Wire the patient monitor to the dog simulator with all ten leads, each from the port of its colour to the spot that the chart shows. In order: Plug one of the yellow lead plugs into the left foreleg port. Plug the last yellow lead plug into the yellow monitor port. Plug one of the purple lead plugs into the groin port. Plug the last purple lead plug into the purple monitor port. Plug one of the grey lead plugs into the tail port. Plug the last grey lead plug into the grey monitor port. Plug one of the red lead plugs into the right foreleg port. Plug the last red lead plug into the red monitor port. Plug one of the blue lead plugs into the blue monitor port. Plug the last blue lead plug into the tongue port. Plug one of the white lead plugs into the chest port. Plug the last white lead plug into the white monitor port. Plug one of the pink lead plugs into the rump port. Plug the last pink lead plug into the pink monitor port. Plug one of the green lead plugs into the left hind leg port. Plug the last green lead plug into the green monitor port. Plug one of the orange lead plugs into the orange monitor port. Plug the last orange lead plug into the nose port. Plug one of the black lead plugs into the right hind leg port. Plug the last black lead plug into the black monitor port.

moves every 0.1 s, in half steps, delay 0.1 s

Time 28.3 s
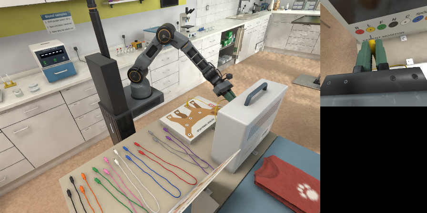C536 R591637439552553433422499438011e505552488

R522546471
R521518473
R511504483
hold
hold
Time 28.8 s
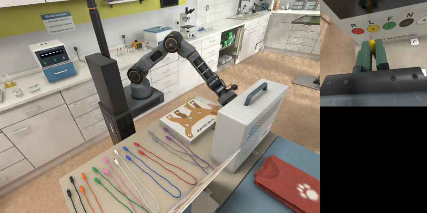C536 R597648433554553435423500436012e513561484

R499500499
R500500497
R506502491
R508502486
R507502487
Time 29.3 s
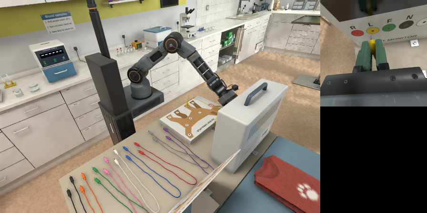C536 R597648432554553435423500436012e513561484

R506500491
R507500493
R510500490
hold
hold
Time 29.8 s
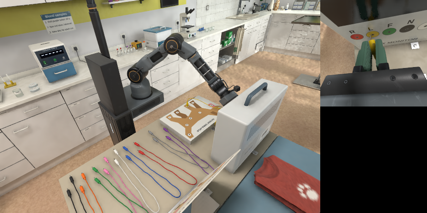C536 R599648430554554435423500436012e514563482

R501498499
R496498504
R496502504
R497504503
R503504500
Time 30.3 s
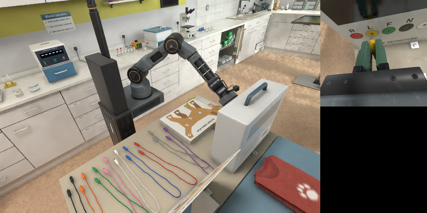C536 R598648431554553435423500436012e513562483

R504502496
R507500493
R507498490
R508498489
hold
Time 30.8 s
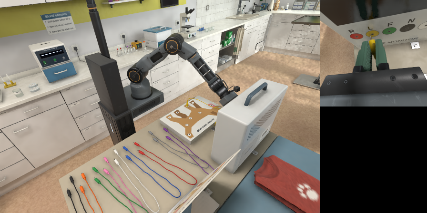C536 R599649430554554435423500436012e514563482

hold
R501498499
R496498504
R496494504
R499490504
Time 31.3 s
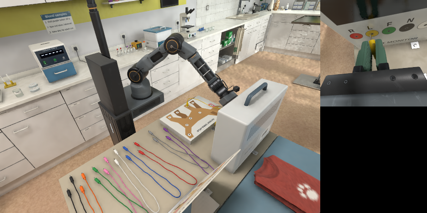C536 R598649431554553435423500436012e514562483

R500494500
R504500496
R508500491
R508500489
hold
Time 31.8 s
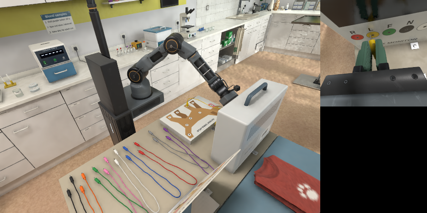C536 R599648430554554435423500436012e514562483

hold
R501498499
R496500504
R496506504
R497512503
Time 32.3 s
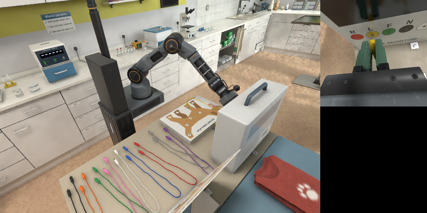C536 R598648431554553435423500436012e513562483

R503510500
R504502496
R506500491
R507500490
R508500489
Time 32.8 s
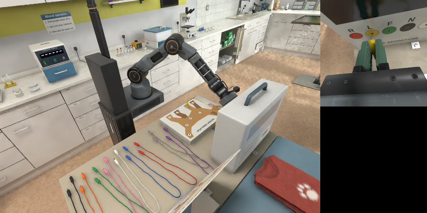C536 R599649430554553435423500436012e514563482

hold
hold
R503498497
R497496503
R496490504
R496482504
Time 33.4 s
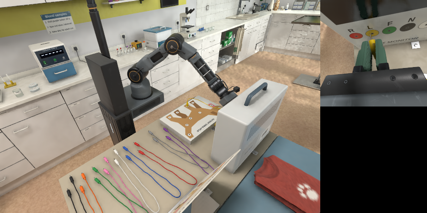C536 R598649430554553435423500436012e514563482

R501486501
R504496496
R508502491
R508500489
hold
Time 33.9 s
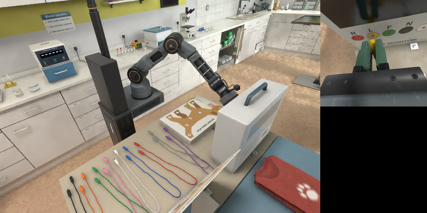C536 R599647430554553435423500436012e513562483

hold
R499502501
R490508513
R490508513
R496502507
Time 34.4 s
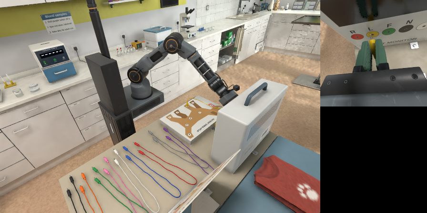C536 R598648431554553435423500436012e513562483

R499500501
hold
hold
R500500500504506504500
R501500499510512507500
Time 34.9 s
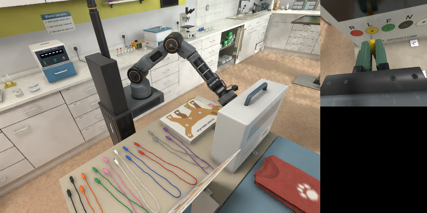C536 R597648432554553435423500436012e513561483

R501500499511514508500
R501500499509514508500
hold
R500500500501504501500
hold
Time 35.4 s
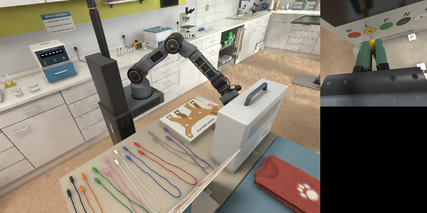C536 R597648432543561434417499445012e514562484

hold
R503500497
R506500494
R506500494
R506500494
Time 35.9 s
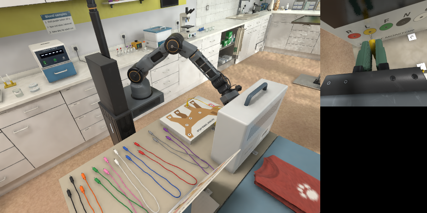C536 R598648431543561433416499445012e514563484

R508500491
R508500489
hold
hold
R510498490
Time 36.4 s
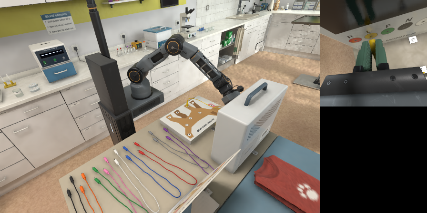C536 R599648430543561434416499445011e515564483

R515498481
R515500481
R514500480
hold
hold
